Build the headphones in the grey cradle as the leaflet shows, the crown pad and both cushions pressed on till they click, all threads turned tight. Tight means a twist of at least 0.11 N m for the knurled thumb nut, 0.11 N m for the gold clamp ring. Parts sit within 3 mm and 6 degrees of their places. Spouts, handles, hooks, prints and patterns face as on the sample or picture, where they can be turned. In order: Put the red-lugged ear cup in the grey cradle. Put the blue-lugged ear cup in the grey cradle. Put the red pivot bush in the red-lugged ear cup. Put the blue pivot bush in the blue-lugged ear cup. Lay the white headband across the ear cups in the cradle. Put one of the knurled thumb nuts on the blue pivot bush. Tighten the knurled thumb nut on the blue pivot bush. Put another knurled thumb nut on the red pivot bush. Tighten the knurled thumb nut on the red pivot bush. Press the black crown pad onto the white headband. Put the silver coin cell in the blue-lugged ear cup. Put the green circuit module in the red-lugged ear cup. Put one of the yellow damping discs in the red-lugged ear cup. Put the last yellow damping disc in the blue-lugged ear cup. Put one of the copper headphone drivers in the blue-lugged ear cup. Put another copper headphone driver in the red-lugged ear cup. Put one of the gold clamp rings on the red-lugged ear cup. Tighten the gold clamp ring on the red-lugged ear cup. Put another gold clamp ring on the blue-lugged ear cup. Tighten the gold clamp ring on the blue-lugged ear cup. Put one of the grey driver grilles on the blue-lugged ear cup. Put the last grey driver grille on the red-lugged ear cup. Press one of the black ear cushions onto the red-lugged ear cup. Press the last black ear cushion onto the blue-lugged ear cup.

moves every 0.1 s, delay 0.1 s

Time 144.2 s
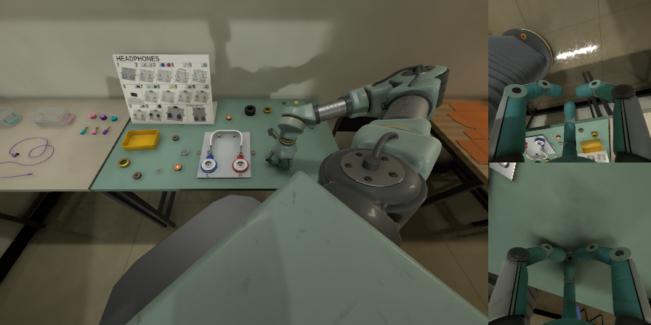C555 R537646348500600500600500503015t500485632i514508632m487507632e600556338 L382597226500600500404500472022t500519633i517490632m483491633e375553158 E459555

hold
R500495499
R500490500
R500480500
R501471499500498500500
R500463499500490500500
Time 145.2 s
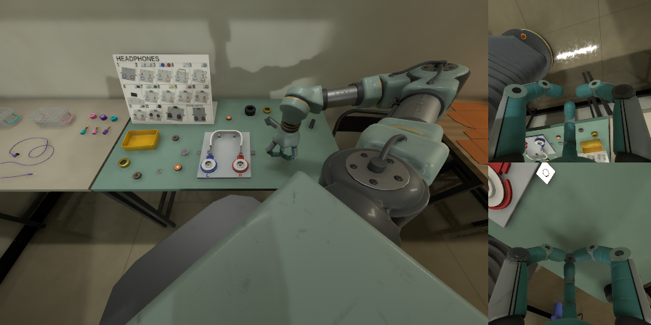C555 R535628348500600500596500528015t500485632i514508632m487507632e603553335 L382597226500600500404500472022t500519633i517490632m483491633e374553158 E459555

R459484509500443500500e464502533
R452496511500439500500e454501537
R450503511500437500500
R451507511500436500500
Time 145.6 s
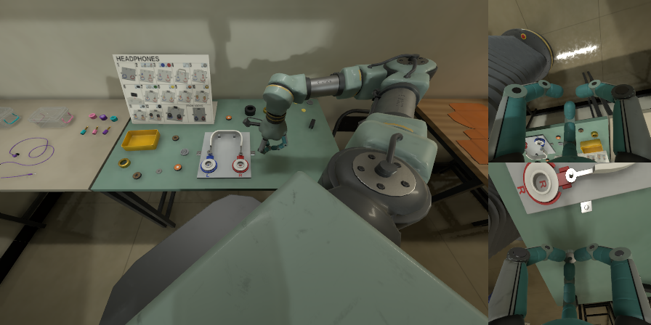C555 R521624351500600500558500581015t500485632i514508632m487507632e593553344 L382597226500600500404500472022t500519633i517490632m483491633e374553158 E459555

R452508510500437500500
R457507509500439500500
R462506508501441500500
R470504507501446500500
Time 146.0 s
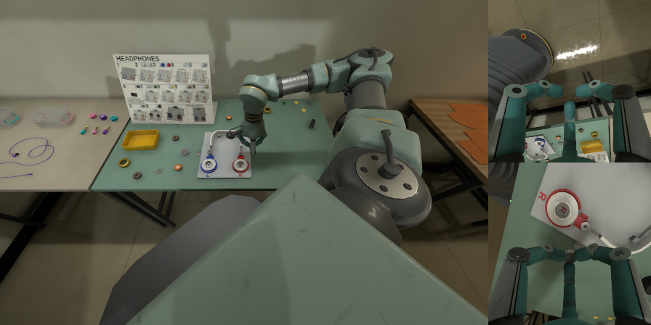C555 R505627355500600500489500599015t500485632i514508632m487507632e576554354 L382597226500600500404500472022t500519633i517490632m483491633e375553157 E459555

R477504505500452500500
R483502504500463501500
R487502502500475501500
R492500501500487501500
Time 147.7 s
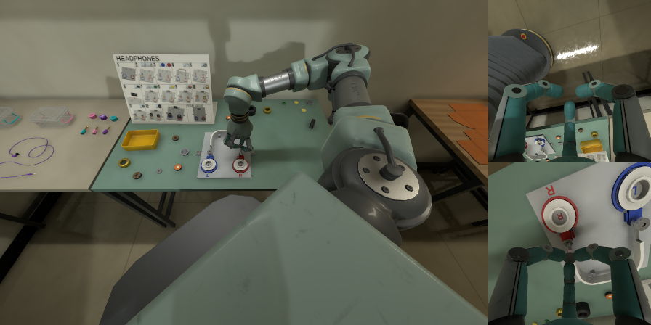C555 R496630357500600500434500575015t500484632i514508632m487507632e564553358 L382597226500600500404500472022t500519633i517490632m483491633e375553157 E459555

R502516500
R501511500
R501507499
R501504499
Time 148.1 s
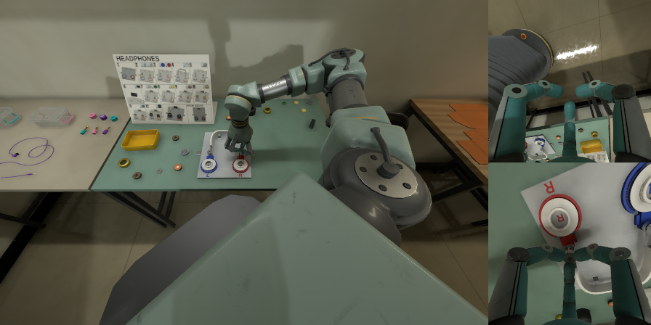C555 R496635357501600500433500574015t500484632i514508632m487507632e564556358 L382597226500600500404500472022t500519633i517490632m483491633e375553157 E459555

R501504499
R501504500
R501504500
R501503500
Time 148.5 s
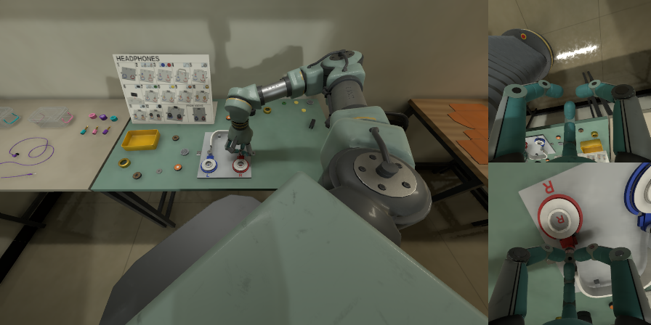C555 R496637357500600500433500574015t500484632i514508632m487507632e563557359 L382597226500600500404500472022t500519633i517490632m483491633e375553157 E459555

hold
Ri493494494m509496494
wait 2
R501501499501510500500t500506497i491493493m511495492
R501501499501520500500t500507497i490493493
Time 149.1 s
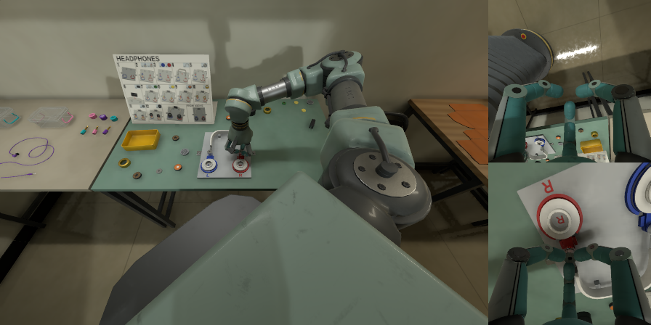C555 R496637357500600500433500574015t500484631i514508632m487507632e563557359 L382597226500600500404500472022t500519633i517490632m483491633e375553158 E459555

R501501499501535500500i490493492
R501501499500546501500
R501501499500557501500
R501501499500565501500
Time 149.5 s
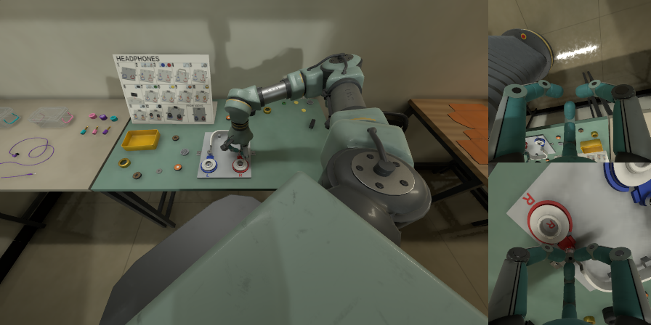C555 R496637357500600500468500595015t500485631i514508632m487507632e563558358 L382597226500600500404500472022t500519633i517490632m483491633e375553158 E459555

R501501500500569500500
R501502500500571500500
R500502500500571500500
R501502500501572500500
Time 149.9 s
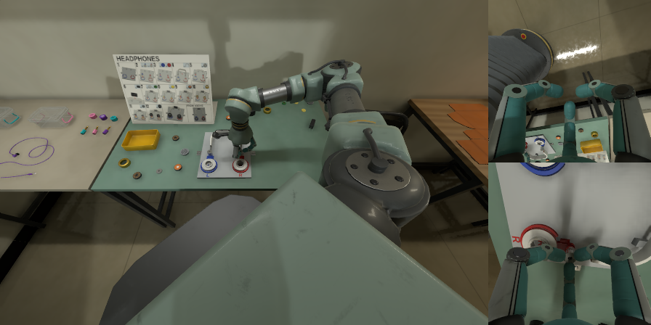C555 R496637357500600500545500589015t500485631i514508632m487507632e565562358 L382597226500600500404500472022t500519633i517490632m483491633e375553158 E459555

R501502500501572500500e498509499
R501502500501572500500
R501502500500571500500
R501502500500571500500
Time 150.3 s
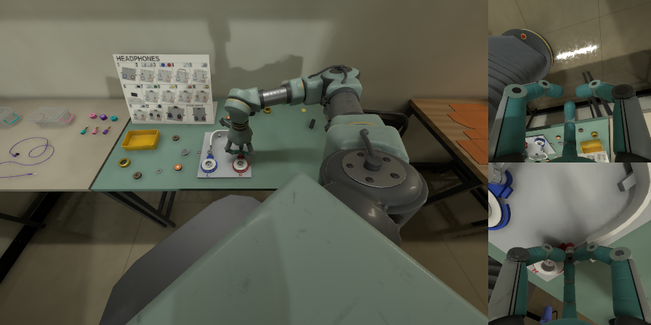C555 R496637357500600501596500527015t500485632i514508632m487507632e565565357 L382597226500600500404500472022t500519633i517490632m483491633e375553158 E459555

R501502500500571500500
R502502500500572500500
R502502500500572500500
R502502500500572500500
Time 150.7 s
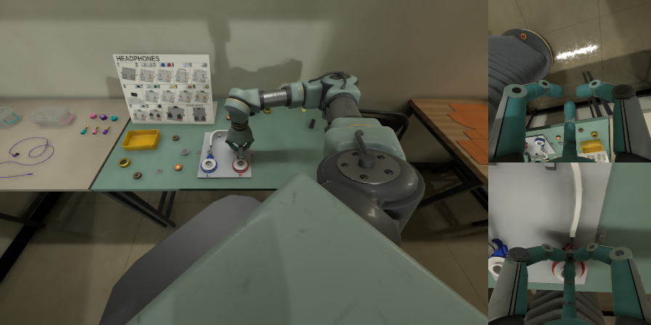C555 R496637357500600500585501447015t500485632i514508632m487507632e566569356 L382597226500600500404500472022t500519633i517490632m483491633e375553158 E459555

R502502500500571500500
R502502500500571500500
R502502499500571500500
R502502499500572500500
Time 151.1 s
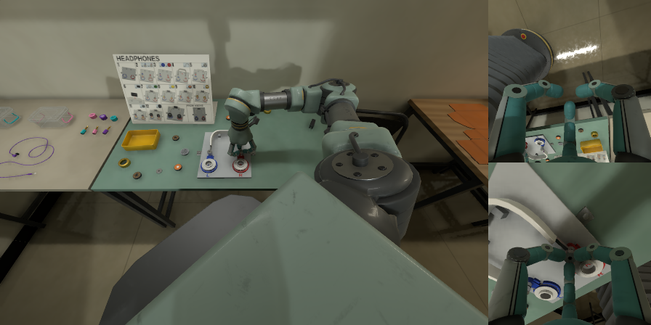C555 R496637357500600501518501402015t500485632i514508632m487507632e566573355 L382597226500600500404500472022t500519633i517490632m483491633e375553158 E459555

R502502499500572500500
R502502499499572500500
R501502499499571500500
R501502499499571500500
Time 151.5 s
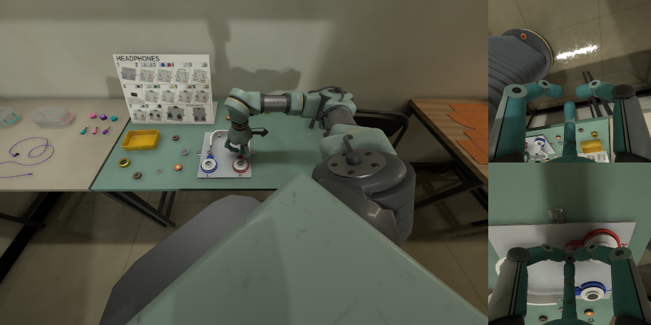C555 R496637357500600501439501420015t500485632i514508632m487507632e566578354 L382597226500600500404500472022t500519633i517490632m483491633e375553158 E459555

R501502499500571500500
R501502498500568500500
R501502498500549500500
hold
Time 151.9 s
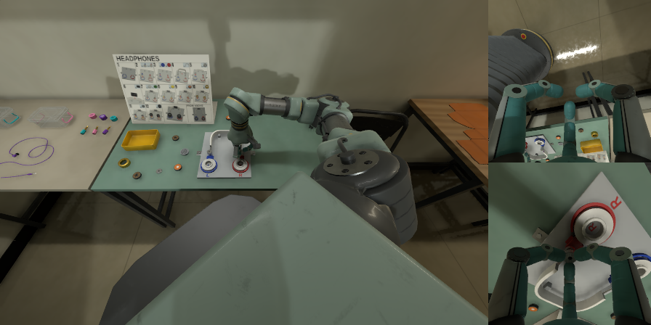C555 R496637357500600501401500489015t500485632i514508632m487507632e566584352 L382597226500600500404500472022t500519633i517490632m483491633e375553158 E459555

hold
hold
hold
R501501499t500505498i492494494m508495494
R501500499500497500500t500502499i497498498m503498498
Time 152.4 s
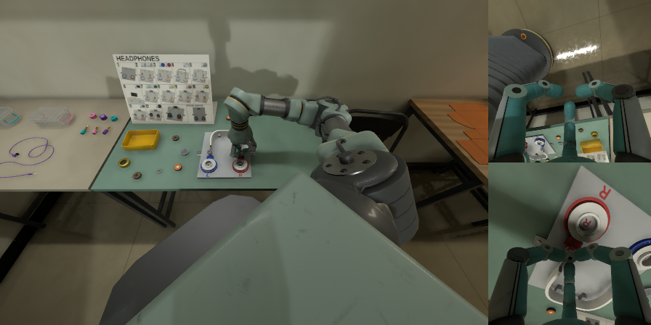C555 R496637357500600500400500502015t500485631i514508632m487507632e565586351 L382597226500600500404500472022t500519633i517490632m483491633e375553158 E459555

R501499499500491500500t500499500i501500500m499500500
R501498499500481500500t500498500i502501500m498501500
R501497499500464500500t500496500i503502500m497502500
R501496499500447500500i503502500
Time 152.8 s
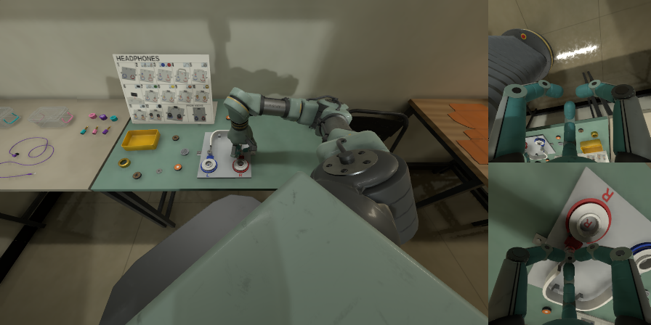C555 R496637357501600500400501493017t500484631i515508632m486507632e566585351 L382597226500600500404500472022t500519633i517490632m483491633e375553158 E459555

R501496499500436500500i502501500m497502500
R501497499499431500500t500499501m498502501
R501498499499430500500t500499501i501501501
R500499499499430500500t500499501
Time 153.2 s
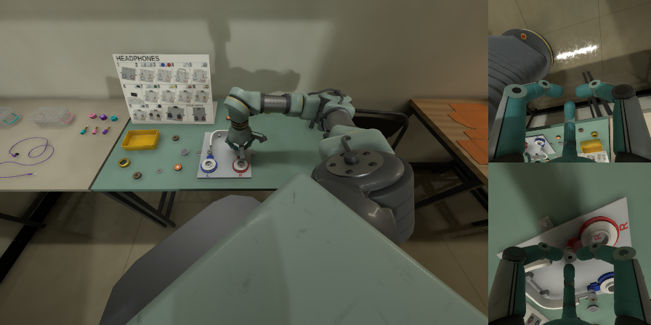C555 R496636357501600501426501433023t500480632i517510632m483509632e566579353 L382597226500600500404500472022t500519633i517490632m483491633e375553157 E459555

R501499500500431500500m499501500
R501499499500431500500
R501498500500430500500
R500498499499430500500
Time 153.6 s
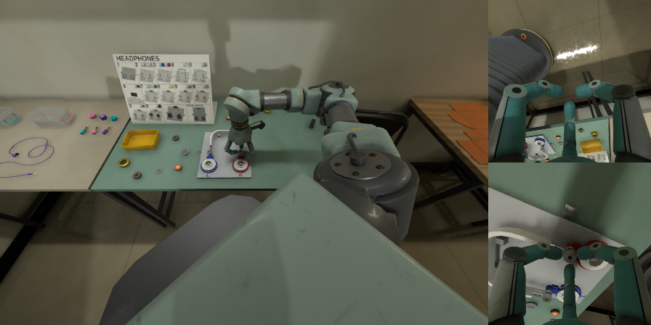C555 R496636357501600501499501400025t500479633i518510633m482510633e566574355 L382597226500600500404500472022t500519633i517490632m483491633e375553157 E459555

R500498500499430500500
R501499499500430500500
R501499499500430500500
R501499499500430500500
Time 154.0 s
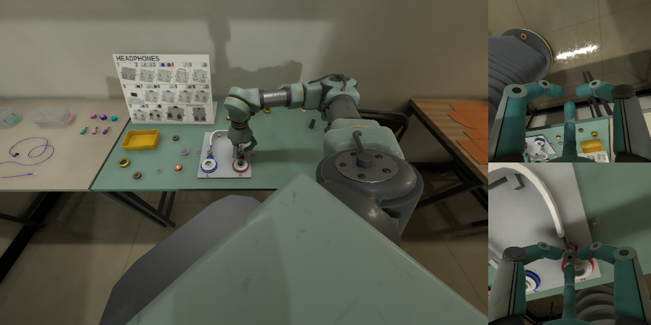C555 R496636357500600500572500431026t500479633i518510633m482510632e566570356 L382597226500600500404500472022t500519633i517490632m483491633e375553157 E459555

R501499500499431500500
R501499500499431500500
R501499500500431500500
R501499499500430500500
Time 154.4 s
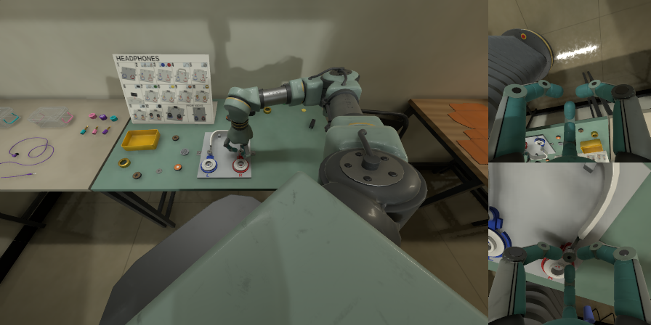C555 R496636357501600500600499506026t500479633i518510633m482510632e565566357 L382597226500600500404500472022t500519633i517490632m483491633e375553157 E459555

R501499499500430500500
R501498499499430500500
R500498500499430500500
R501499500500430500500
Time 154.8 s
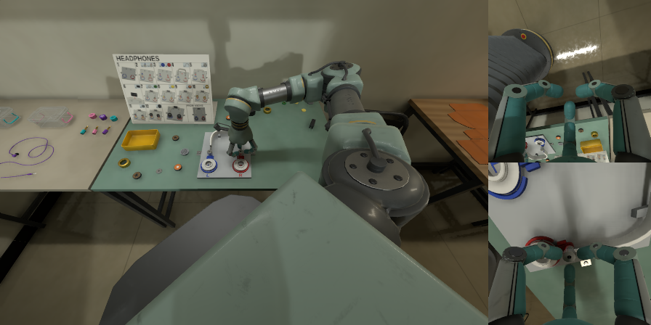C555 R496636357500600500564499577026t500479633i518510633m482510632e565562358 L382597226500600500404500472022t500519633i517490632m483491633e375553157 E459555

R500500500500430500500
R501501499500432500500
R500502499500441500500
R501502499500454500500
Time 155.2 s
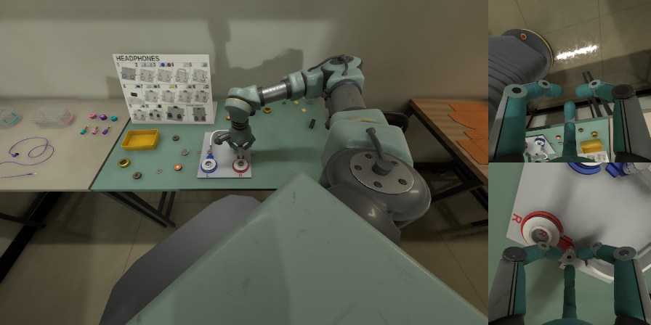C555 R496637357500600500488500599026t500479633i518510633m482510632e564559358 L382597226500600500404500472022t500519633i517490632m483491633e375553157 E459555

R501501499500472500500
R501500500
hold
hold
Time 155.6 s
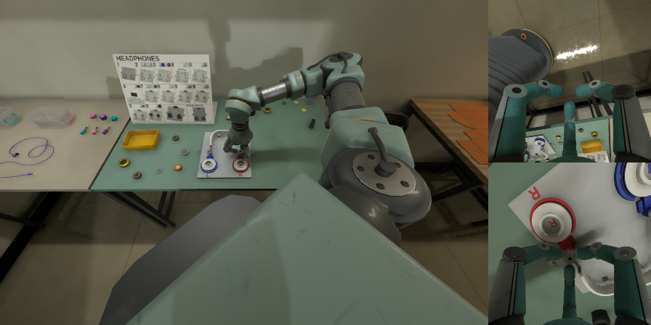C555 R496637357500600501448500585026t500479633i518510633m482510632e563558358 L382597226500600500404500472022t500519633i517490632m483491633e375553157 E459555

hold
R501499499500502500500t500504500i496498500m504498500
R501499499500505500500t500505500i496497500
R501499499500511500500t500505500i495497500m504498500
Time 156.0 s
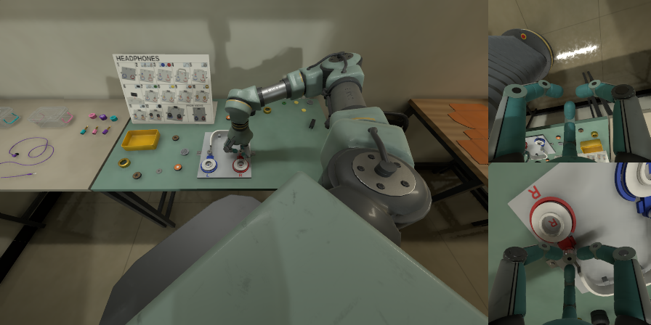C555 R496638357500600501449500586022t500481633i517510633m483510633e563558358 L382597226500600500404500472022t500519633i517490632m483491633e375553157 E459555

R501499499500519500500t500504500i495497500m504497500
R501499499500532500500t500498500i500500499m504497500
R501499499500546500500t500500499i497498498m502499499
R501499499500559500500t500503497i494497496m504497496
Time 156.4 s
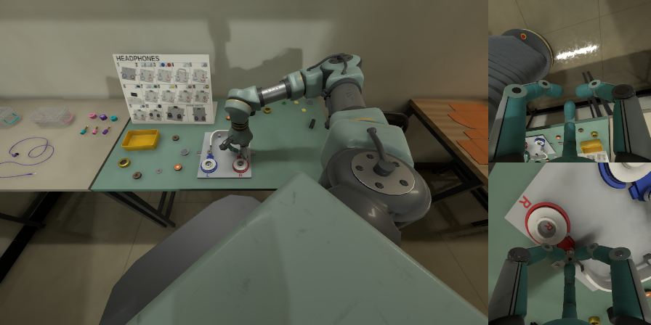C555 R496637357500600500472500596017t500483633i515508633m486508633e563559358 L382597226500600500404500472022t500519633i517490632m483491633e375553157 E459555

R500499499500567500500t500505497i493497496m504497496
R501499499501572501500t500505497i493497496m505496496
R501499499501573501500t500505497i494496496m505496496
R501499499501574500500t500506497i493495495m506495495
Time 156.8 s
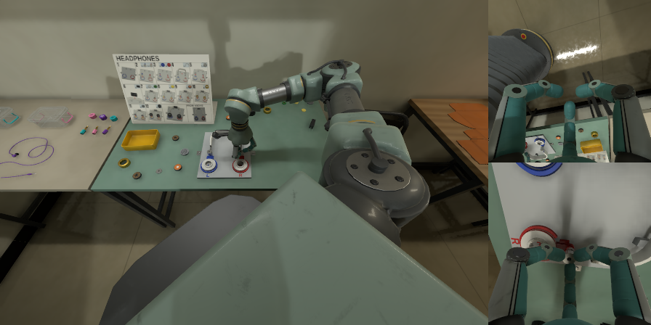C555 R496638357500600500548500588015t500484632i513508632m487508632e564562358 L382597226500600500404500472022t500519633i517490632m483491633e375553157 E459555

R500499499500574500500
R500499499500574500500
R500499499500574500500t500504497i494497496m505495496
R500499500501574500500t500504498i495497497m504496497
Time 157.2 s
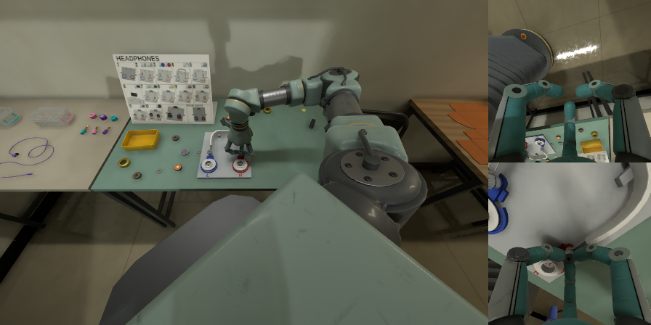C555 R496638357500600500598500521015t500484632i513507632m487508632e565566357 L382597226500600500404500472022t500519633i517490632m483491633e375553157 E459555

R500499500501574500500i494496496m505495496e501510498
R501499500501574500500t500505497
R501499499500574501500i493496495m506494495
R501499499500574501500
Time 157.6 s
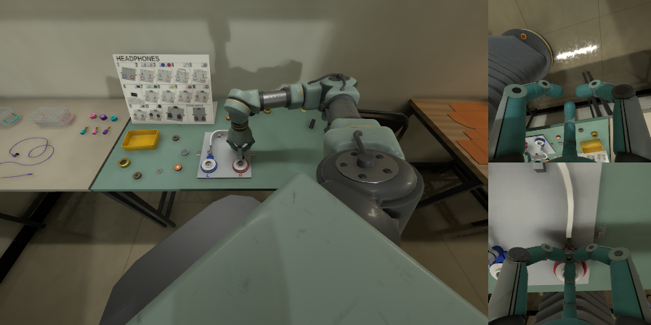C555 R496638357500600500579500439015t500484632i513507632m487508632e566570356 L382597226500600500404500472022t500519633i517490632m483491633e375553157 E459555

R501499499500574500500
R500499499500574500500
R500499500501574500500
R500499500501574500500
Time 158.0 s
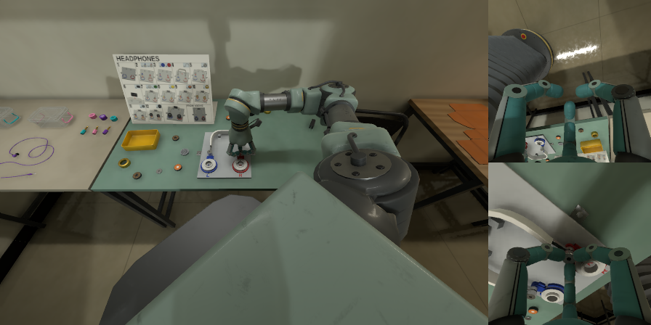C555 R496638357500600500504500400015t500484632i513508632m487508632e566575354 L382597226500600500404500472022t500519633i517490632m483491633e375553157 E459555

R501499499500574500500t500503498i496497497m503496497
R501499499500574500500t500504498m504495497
R501499499500574500500i495496497m505495496
R501499500500574500500t500505497i494496496m506495495
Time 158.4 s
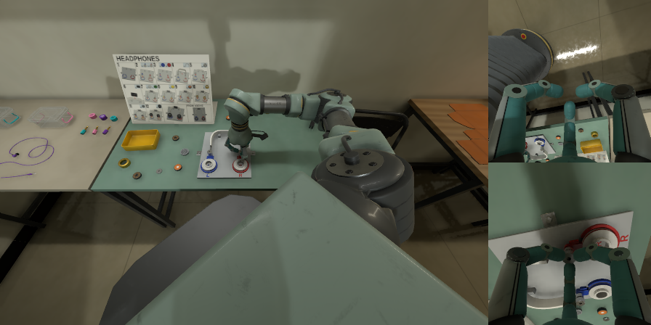C555 R496638357500600500427500432015t500484632i513507632m487508632e566580353 L382597226500600500404500472022t500519633i517490632m483491633e375553157 E459555

R501499499500570500500t500506497m506494495
R501499499500550500500i494496496
R501499499500527500500
Rt500505497i495496497m505495496
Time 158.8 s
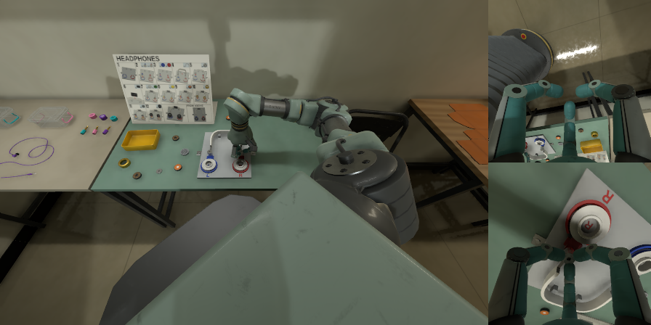C555 R496638357500600500400500499015t500484632i513507632m487507632e566586351 L382597226500600500404500472022t500519633i517490632m483491633e375553157 E459555

Rt500504498i497497498m504496497
hold
Rt500503498i497498498m503497497
R501498500501499500500t500501499i499499499m501499499
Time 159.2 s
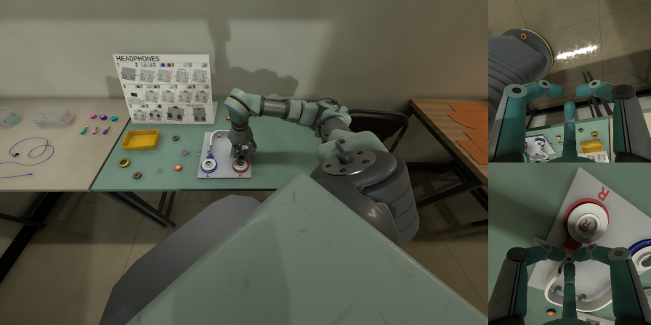C555 R496638357500600500400500503015t500484632i513507632m487507632e565586351 L382597226500600500404500472022t500519633i517490632m483491633e375553157 E459555

R501497500501497500500t500499500i501500500m499500500
R501496500500490500500t500498500i502501500m498501500
R501496499500481500500t500497500i503502500m497502500
R501496499500463500500t500497500i503502500m497502500
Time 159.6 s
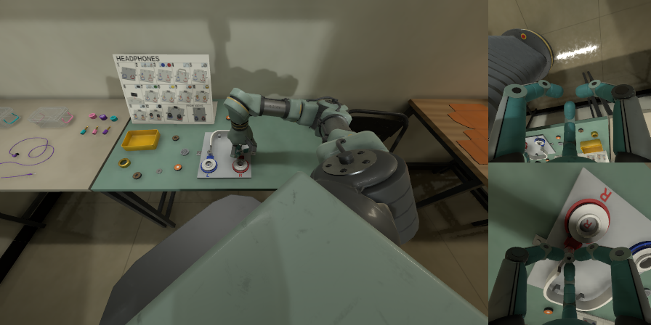C555 R496637357500600500400500497018t500482633i514508632m485508632e565586351 L382597226500600500404500472022t500519633i517490632m483491633e375553157 E459555

R500496499500447500500i503502500m497502500
R500497500500436500500
R501498500499432500500
R501499499499431500500
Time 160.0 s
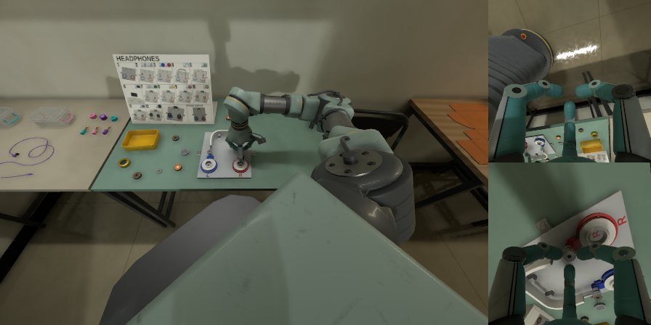C555 R496636357500600501420501440025t500480633i518510632m482510632e566581352 L382597226500600500404500472022t500519633i517490632m483491633e375553157 E459555

R501499499499430500500
R501498499500430500500
R501498500500430500500
R501498499500430500500
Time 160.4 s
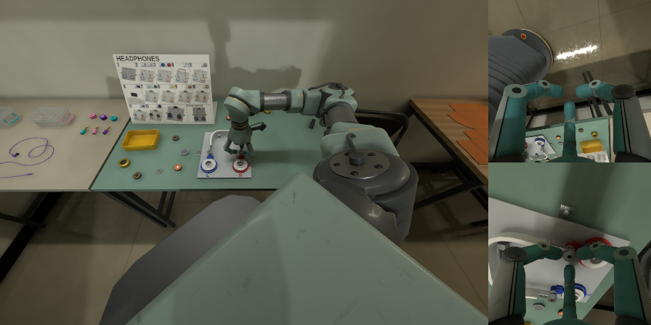C555 R496636357500600500489500401025t500480633i518510632m482510632e566576354 L382597226500600500404500472022t500519633i517490632m483491633e375553157 E459555

R501499499500430500500
R501499499500431500500
R501499499500431500500
R501499500499431500500
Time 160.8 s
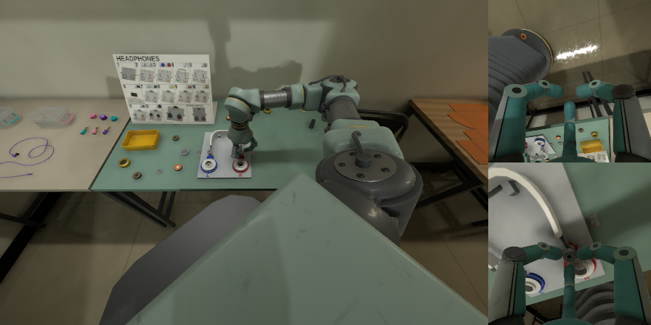C555 R496636357500600501565500424025t500480633i518510632m482510632e566571355 L382597226500600500404500472022t500519633i517490632m483491633e375553157 E459555

R501499500499430500500
R501499500500430500500
R501499499500430500500
R501499499500430500500
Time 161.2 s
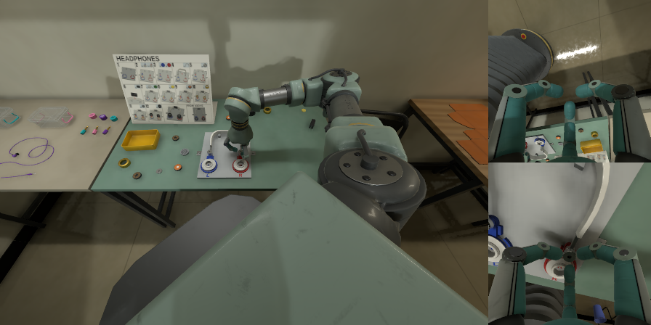C555 R496636357500600500600500496025t500480633i518510632m482510632e566567356 L382597226500600500404500472022t500519633i517490632m483491633e375553157 E459555

R500498499500430500500
R500498500500430500500
R500498499500430500500
R501499500499430500500
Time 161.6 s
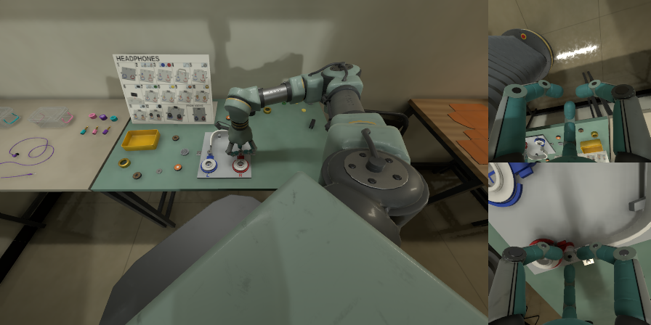C555 R496636357500600501571500570025t500480633i518510632m482510632e565563357 L382597226500600500404500472022t500519633i517490632m483491633e375553157 E459555

R501499499499430500500
R501500500500431500500
R501501499500432500500
R501502499500442500500
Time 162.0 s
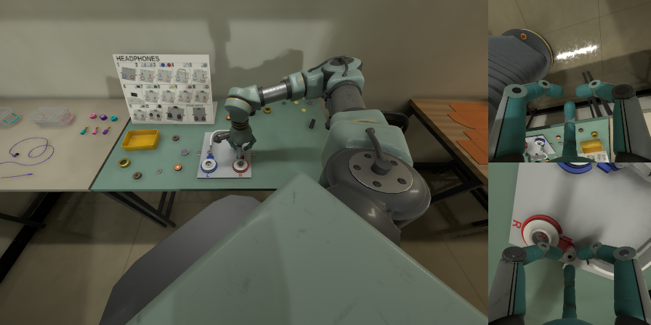C555 R496636357500600500497500600025t500480633i518510632m482510632e564560358 L382597226500600500404500472022t500519633i517490632m483491633e375553157 E459555

R501503499500454500500
R501502500500472500500
hold
hold
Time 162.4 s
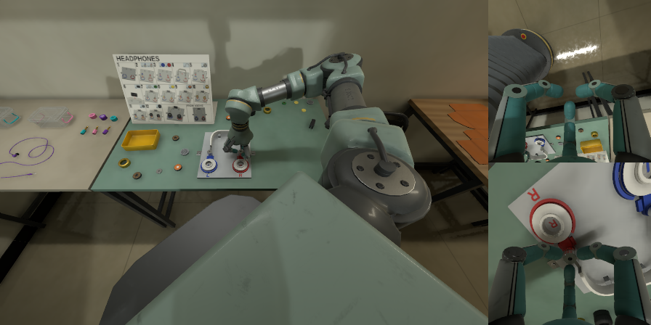C555 R496638357500600500449500586025t500480633i518510632m482510632e564558358 L382597226500600500404500472022t500519633i517490632m483491633e375553157 E459555

hold
hold
R500498499500502500500t500506500i496498500m504498500
R500498499500505500500
R500499499500511500500i496498500
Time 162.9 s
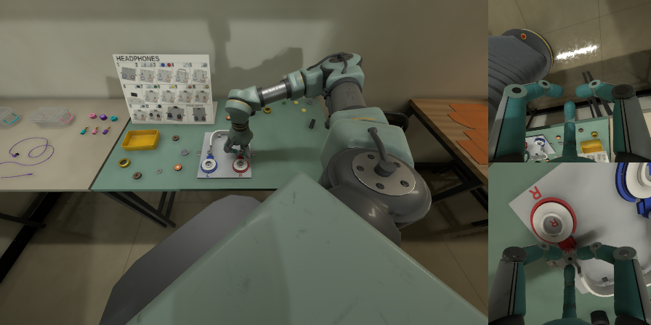C555 R496638357500600500448500585024t500481633i517510632m483510632e563558358 L382597226500600500404500472022t500519633i517490632m483491633e375553157 E459555

R500499500500519500500t500504500i496498500m504498500
R501499500500532500500t500499500i499500500m500500501
R501499500500546500500t500501498i497498498m503498498
R501500500501559500500t500504497i494497496m505496496
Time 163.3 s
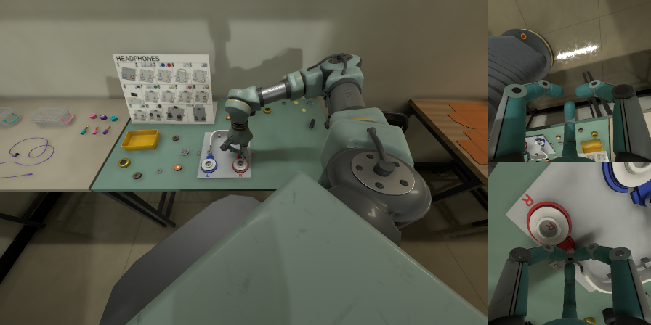C555 R496637357500600500466500594016t500485633i514508633m486509633e563559358 L382597226500600500404500472022t500519633i517490632m483491633e375553157 E459555

R501500500501567500500i494497496
R501499499501572500500t500502499i496499498m503497498
R501499499500573500500
R501499499500574501500
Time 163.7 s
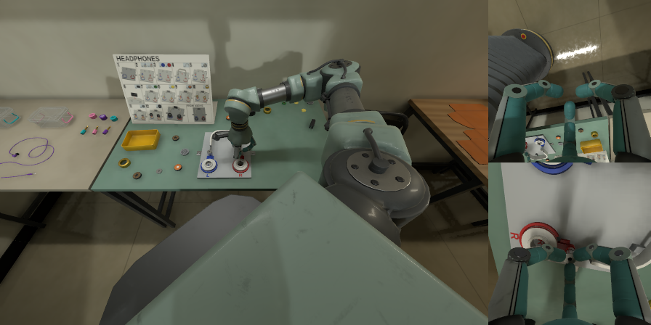C555 R496637357500600500538499593015t500485632i514507632m486508632e564562358 L382597226500600500404500472022t500519633i517490632m483491633e375553157 E459555

R501500500500574501500e501509498
R501499499501574500500
R501499499500574500500
R501500499500574500500
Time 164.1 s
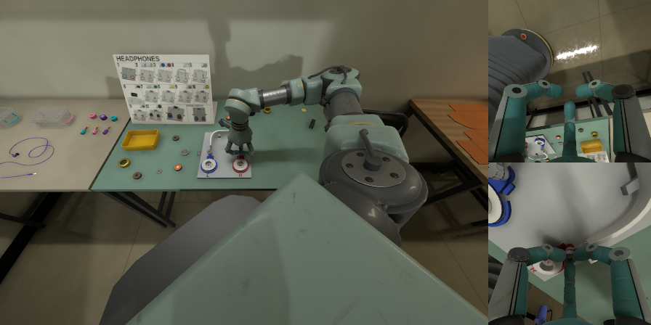C555 R496638357500600500595500531015t500485632i514507632m486508632e565566357 L382597226500600500404500472022t500519633i517490632m483491633e375553157 E459555

R501500500501574500500
R501499499501574500500
R500499499501574500500
R500499499500574500500
